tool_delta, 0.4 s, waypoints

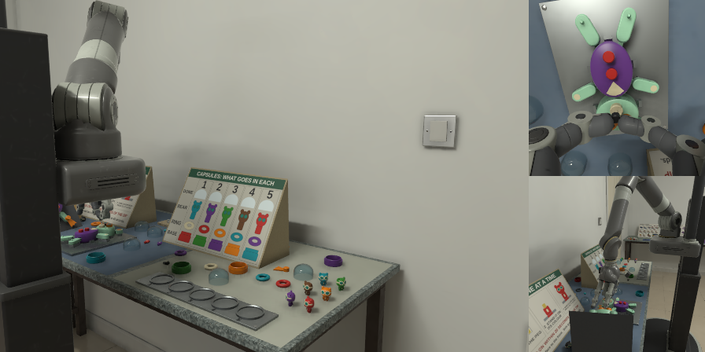R -559 364 1427, 0 100 0, -67 0 74, 4, tips 0 -16 158, 30 116 164, 0 12 160, -30 120 162. Base. Camera 441, 0 15 99, 100 -1 0

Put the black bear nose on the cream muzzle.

R500500503499500500496t500502499i500501500m500499499r500500500 B500500500
